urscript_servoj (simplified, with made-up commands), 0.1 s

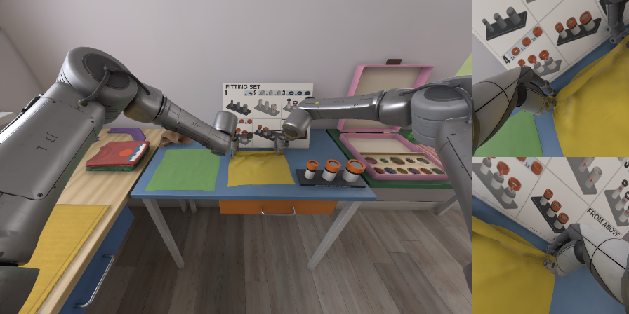R joints 95 48 -106 70 -101 42 -122, 783 -196 775, 1 0 -100, 100 -7 1, 1, tips 18 45 132, 25 62 134, 6 61 134, -11 46 62. L joints 106 29 -124 87 64 -37 99, 774 11 777, 0 -1 -100, -100 7 0, 0, tips 19 -52 131, 29 -60 136, 5 -54 133, -11 -47 60. Torso joints 545. Base. Head 0 38. Camera 142 -1 1256, 79 0 -62, 0 -100 0
right: servoj([1.6539, 0.8435, -1.8526, 1.2304, -1.7585, 0.7369, -2.1298])
right: rq_move(254)
right: set_thumb([0.018, 0.045, 0.132])
right: set_index([0.025, 0.062, 0.134])
right: set_middle([0.006, 0.061, 0.134])
right: set_ring([-0.011, 0.046, 0.062])
left: servoj([1.8531, 0.4975, -2.1597, 1.5102, 1.1184, -0.6481, 1.7256])
left: rq_move(255)
left: set_thumb([0.019, -0.052, 0.131])
left: set_index([0.029, -0.060, 0.136])
left: set_middle([0.005, -0.054, 0.133])
left: set_ring([-0.011, -0.047, 0.060])
set_torso([0.545])
set_base([0.000, 0.000, 0.0000])
set_head([0.0009, 0.6635])

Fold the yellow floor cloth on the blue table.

right: servoj([1.6516, 0.8417, -1.8525, 1.2271, -1.7553, 0.7373, -2.1345])
right: rq_move(255)
right: set_thumb([0.018, 0.050, 0.131])
right: set_index([0.024, 0.058, 0.133])
right: set_middle([0.006, 0.060, 0.133])
right: set_ring([-0.011, 0.047, 0.060])
left: servoj([1.8506, 0.4939, -2.1614, 1.5060, 1.1219, -0.6481, 1.7217])
left: set_thumb([0.023, -0.086, 0.110])
left: set_index([0.020, -0.036, 0.125])
left: set_middle([0.005, -0.038, 0.123])
